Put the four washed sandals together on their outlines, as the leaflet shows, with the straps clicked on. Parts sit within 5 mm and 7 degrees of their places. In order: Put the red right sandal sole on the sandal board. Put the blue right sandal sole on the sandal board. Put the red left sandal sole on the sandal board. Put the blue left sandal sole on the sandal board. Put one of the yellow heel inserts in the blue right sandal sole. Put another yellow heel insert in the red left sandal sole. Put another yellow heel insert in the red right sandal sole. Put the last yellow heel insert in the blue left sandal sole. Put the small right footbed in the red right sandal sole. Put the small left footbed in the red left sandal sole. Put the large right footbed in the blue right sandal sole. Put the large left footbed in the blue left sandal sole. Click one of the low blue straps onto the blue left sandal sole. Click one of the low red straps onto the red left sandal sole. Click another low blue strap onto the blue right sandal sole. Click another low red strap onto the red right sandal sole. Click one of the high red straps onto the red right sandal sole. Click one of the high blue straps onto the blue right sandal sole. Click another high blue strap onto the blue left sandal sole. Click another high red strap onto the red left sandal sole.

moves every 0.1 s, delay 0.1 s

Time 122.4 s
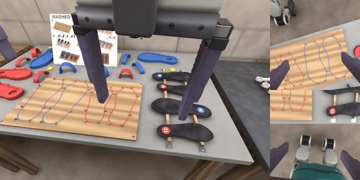C542 R502543287500600500597500474128e573487264 L409537324500600500404500526128e387484254

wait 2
L499501501501500500500
L498502502502499501500
L496503504503498501500
L495504505505498501500
L494505507507498501500
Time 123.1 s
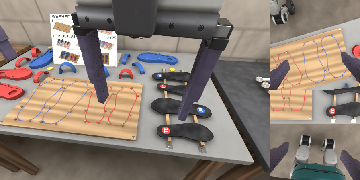C542 R502543287500600500597500474128e573487264 L408538325499600503403498525128e386484253

L493505509508498502500
L493506510509498502500
L493507511511498502500
L494507513512498501500
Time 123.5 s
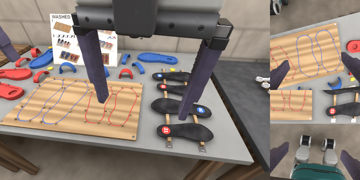C542 R502543287500600500597500474128e573487264 L405540329496599514403493521128e383487249

L496506515514498501500
L499505517515499501500
L503503518517501500500
L508501519518502498500
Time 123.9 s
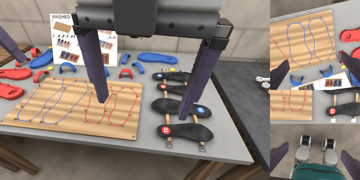C542 R502543287500600500597500474128e573487264 L404543335494594534402488517128e379491244

L515497520520503497500
L522491521522503494500
L530484522523502488500
L536474522524501481500
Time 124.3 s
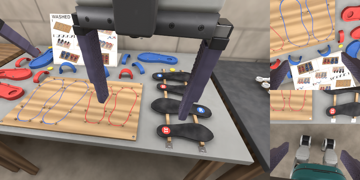C542 R502543287500600500597500474128e573487264 L410542344500579561402487517128e373499238

L539464520524500475500
L539455516522500469500
L539447511520502465500e491522495
L537441504521506465500e493521496
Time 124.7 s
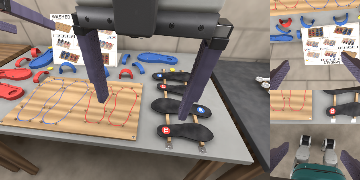C542 R502543287500600500597500474128e573488264 L426527353523549584403517517128e368510236

L532440498524511476500e493522498
L523450495530512498500e494521501
L512471498533508522500e496515502
L504488501534503539500e497510501
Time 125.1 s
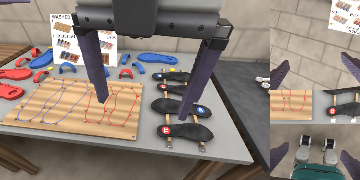C542 R502543287500600500597500474128e573487264 L440502353546506589416535541128e365519235

L500497503534499547500e498508502
L501501502534497550500
L504503501534497551500
L506504500535497551500e498509505
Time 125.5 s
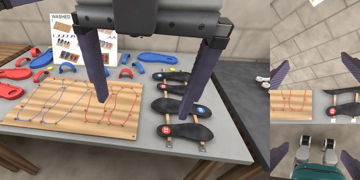C542 R502543287500600500597500474128e573487264 L441499354548492587420455540128e365521236

L509506498535497551500e497512506
L512508496535497551500
L515510493535498550500
L519510489535501547500
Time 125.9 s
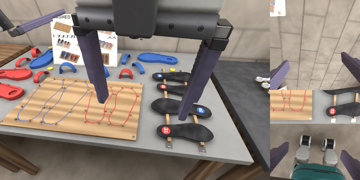C542 R502543287500600500597500474128e573487264 L445503353553487584480402497128e364525238

L525510484533506543500
L532513476528513537500
L534520468521519531500
L529528465513521527500e500507504
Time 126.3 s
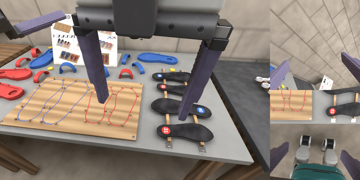C542 R502543287500600500597500474128e573488264 L456508345570488571538423449128e363528239

L521536466506521525500e499506503
L513545468502519526500e499508505
L505552468501517527500e499508503
L498557468500516527500e499508502
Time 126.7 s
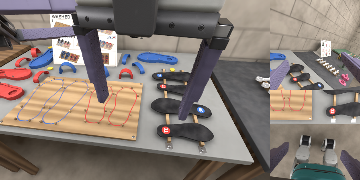C542 R502543287500600500597500474128e573487264 L466523331588512546545448427128e363531241

L491559468499515528500e499507501
L484558470499514528500e500506503
L477556472498512528500e500508504
L472552475498511527500e499509503
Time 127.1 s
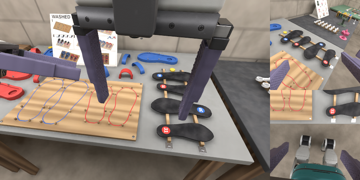C542 R502543287500600500597500474128e573487264 L462548317584548526545467417128e363534240

L467548478497510526500e500507505
L464543481497508525500e499507504
L462537484497507524500e499506504
Re500500500 L461530486497505523500e500506504
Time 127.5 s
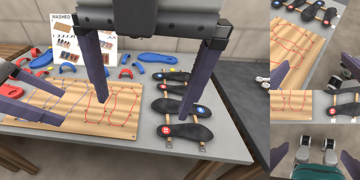C542 R502543287500600500597500474128e573487264 L448569307562577513542481411128e363538241

L461525488497504522500e501505505
L463520489497503520500e501505504
L465516491497502518500e500505503
L467512492497501516500e501504504
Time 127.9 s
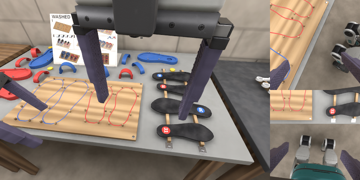C542 R502543287500600500597500474128e573487264 L431580302535593507541491409128e363540241

L470509493497501515500e500504504
L473507494497501513500e500504504
L477505495498500512500e500501503
L480503496498500510500e500501503
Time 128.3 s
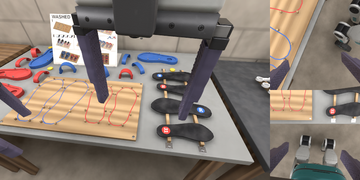C542 R502543287500600500597500474128e573487264 L418585299514599502541496409128e363542242

L484501496498500508500e500502503
L488501497499500506500
L492501498499500504500
hold
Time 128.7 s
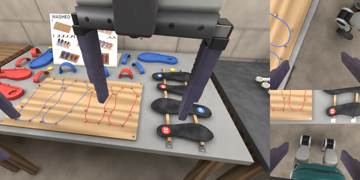C542 R502543287500600500597500474128e573487264 L411586297502600501541500409128e363543243

L498500500500500501500
hold
hold
R502501500 L500500501500499500480
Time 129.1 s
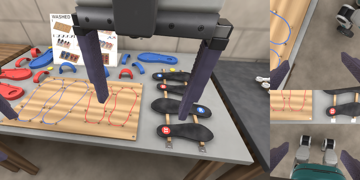C542 R502543287500600500597500474128e573488264 L409586297500600500541500409128e363543243

R512506498 L495500507501492498500
R525512496 L488501516502484497500
R540520494 L481502525503475496500
R552526493e550515487 L476502532504468495500e500502498
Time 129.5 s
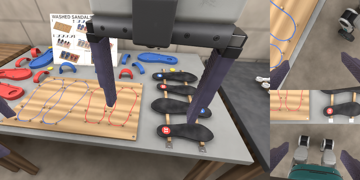C542 R508546286500600500597500474128e579489264 L407586300502600501552500415124e363543242

R557528492e553518482 L473502536505465495500e500503499
R557527491e552522478 L471502537507464496500e500501501
R557528491e549525475 L470502538507464498500e499499502
R558528492e546527470 L470502537507464499500e500499505
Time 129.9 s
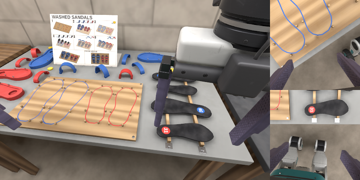C542 R531558283499600500597501474128e602497256 L395587315507599511587499451108e363543242

R558528492e542529466 L470502538508463499500
R557529491e538531463 L469502538509463500500
R557528491e534531459 L468502537509464502500
R556527492e528530457 L467502537508464503500
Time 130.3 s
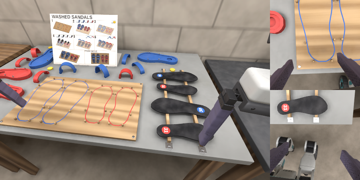C542 R556570279499600500597501474128e621510241 L382588331500597523600499504108e363542246

R550525493e521526460 L467502536508463503500
R542520494 L467502536508463504500
R529513496 L467501535507464505500
R517508498 L467501534506464506500
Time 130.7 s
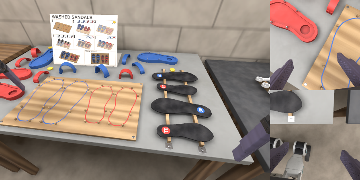C542 R578581276499600500597501474128e631523223 L367589347481594528583500556108e364539256

R508504500 L467502534505464507500
L468502532504465507500
L472501528504468507500
L477500523503474506500
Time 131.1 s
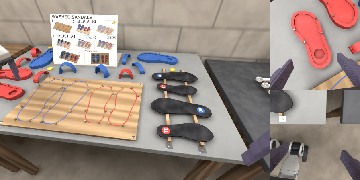C542 R583583276500600500597500474128e632525220 L353590361460590518542501591108e371536274

L484500516502482505500
L491499510501489504500
L496499505
hold
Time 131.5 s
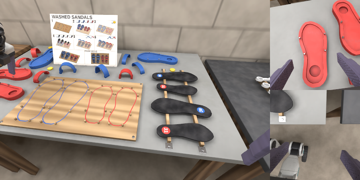C542 R583583276500600500597500474128e632525220 L345590368451587506513500599108e380535288

hold
hold
L490506501
L480514502500499500500
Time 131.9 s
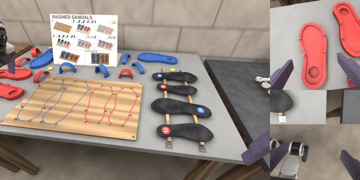C542 R583583276500600500597500474128e632525220 L345590368450587506513500599108e381535289

L478520502
L483523502
L489525501
L495525501
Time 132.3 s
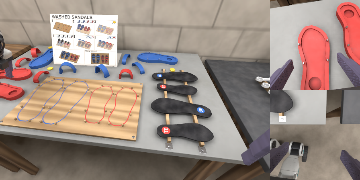C542 R583583276500600500597500474128e632525220 L337598369450587505512500599108e382538291

L498520501
L499514500
L500507500
hold
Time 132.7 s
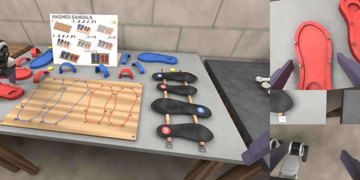C542 R583583276500600500597500474128e632525220 L335607369450586506512500599108e383541292

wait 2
L500500500500500500460
L500500500500500500460
L500500500500500500460
hold
L500500500500500500460
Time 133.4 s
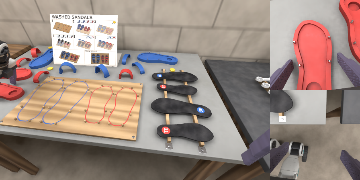C542 R583583276500600500597500474128e632525220 L335608369450586506512500599107e383541292

L500500500500500500460
L500500499500500500490
L500500499500500500490
L500493500500500500490
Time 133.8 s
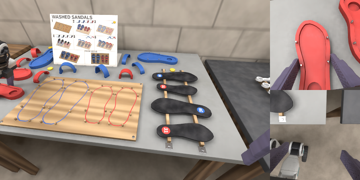C542 R583583276500600500597500474128e632525220 L335608369450586506512500599076e383541291

L501482500500500500490
Re500500500 L507472499500502500490e494487493
L516466497500505500500
L530469495500509500500
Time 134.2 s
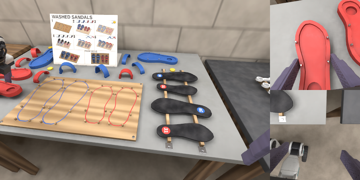C542 R583583276500600500597500474128e632525220 L337601369450586507513500599076e382538290

L545479493500514500490
L555489491500517500490
L561497489499519499490
L564502489499520499500
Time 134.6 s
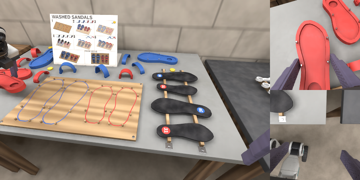C542 R583583276500600500597500474128e632525220 L355591366452586517532499595074e375536280

L566504489499520500500
L566504488499520500500
L566504488499520499500
L566504489499520499500e504497505
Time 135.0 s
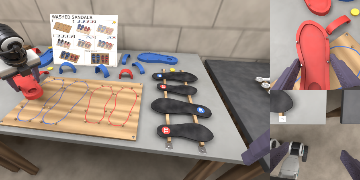C542 R583583276500600500597500474128e632525220 L383592361459586530559500581074e372537276

L567504489499520499500e506497510
L568504489500520499500e508497513
L567504488500520499500
L567503488499520499500
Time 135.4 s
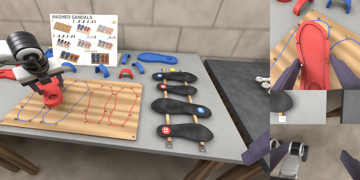C542 R583583276500600500597500474128e632525220 L411593356470586541580500560074e374536280

L567504487499520500500
L566504487500520500500
L566504487500520499500e524496526
L566503487499520499500e527495527
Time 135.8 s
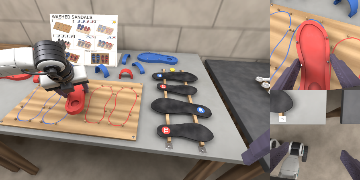C542 R583583276500600500597500474128e632525220 L440595351483586548594500533073e382535290

L567503487500521500500e532496528
L563503488500519500500
L555502489500517499500
L543502491500513499500
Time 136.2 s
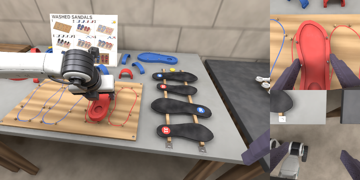C542 R583583276500600500597500474128e632525220 L469596345497586551600501504073e396534303

L528501494500509499500
L516500497500505499500
L506500498
hold
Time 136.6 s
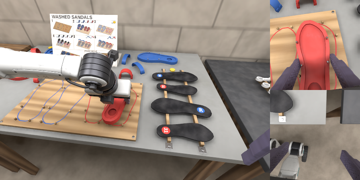C542 R583583276500600500597500474128e632525220 L483597342506586550599500489073e404534307

L500500500
hold
L503501503
L510503508500501501500
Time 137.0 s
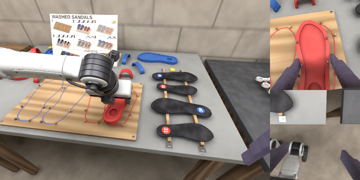C542 R583583276500600500597500474128e632525220 L483597342506586550599499489073e404535308

L513506511
L510510509e510501505
L505513505
L502513502
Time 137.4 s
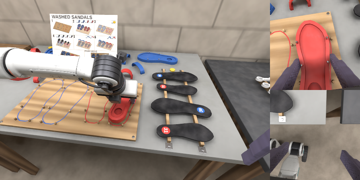C542 R583583276500600500597500474128e632525220 L488601346506587550599501488073e409535310

L500511500
hold
hold
hold
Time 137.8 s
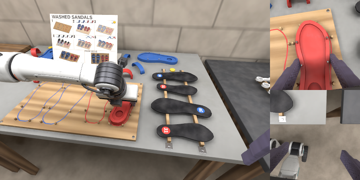C542 R583583276500600500597500474128e632525220 L488604346506586550599500488073e409537310

hold
L500500500500500500530
hold
hold
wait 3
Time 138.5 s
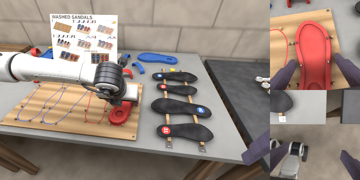C542 R583583276500600500597500474128e632525220 L488604347506586550599500488104e409537310

L500499500
L500488500
L500476500
L496469500
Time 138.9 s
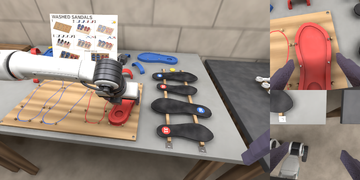C542 R583583276500600500597500474128e632525220 L488601347506586550599500488103e409536310

L490468501499501500500
L475475503497504501500
L460484505496506502500e461492477
L448492506495508503500
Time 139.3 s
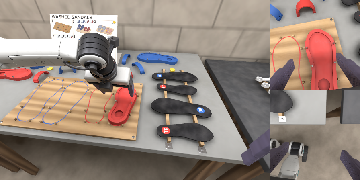C542 R583583276500600500597500474128e632525220 L480589347507588547599501484103e403531307

L441498506494509503500
L438501507494509503500
L438501507494509504500
L438501507494509505500
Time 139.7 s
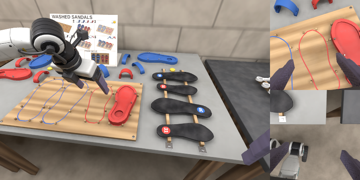C542 R583583276500600500597500474128e632525220 L454588350509592539596503471103e384532292

L438501507494509505500
L437501507494509505500
L437501507495509505500
L438501507495509505500
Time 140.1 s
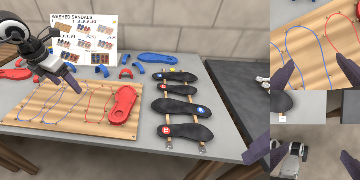C542 R583583276500600500597500474128e632525220 L427588353508595529590506457103e374535279

L439500507495509505500
L445500506496508505500
L454500505497506505500
L468500504498505504500
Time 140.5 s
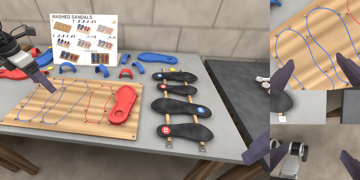C542 R583583276500600500597500474128e632525220 L402588356505597522584508446103e370536273

L481501502
L491501501500501502500
L497500500500500501500
hold
